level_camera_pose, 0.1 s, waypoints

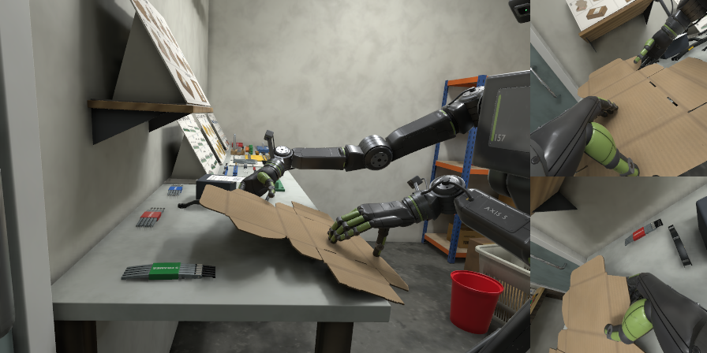R -8 221 838, 18 29 -94, -93 36 -6, 55, tips 15 11 124, 21 82 125, 4 82 125, -12 82 122, -27 84 109. L 221 282 715, -38 91 20, 93 37 7, 96, tips 15 12 123, 21 -106 124, 4 -107 125, -13 -107 122, -28 -104 102. Base. Camera 1144, 1 19 98, 100 -5 0
R498555459518529406407536494055t500500500i500500500m500500500r500500500l500500500 L555571429462591520593537507096t500500500i500500500m500500500r500500500l500500500 B500500500

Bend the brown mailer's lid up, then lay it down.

R498555459518530406407536493056i500500501 L555570429471594520596528507096i501501501
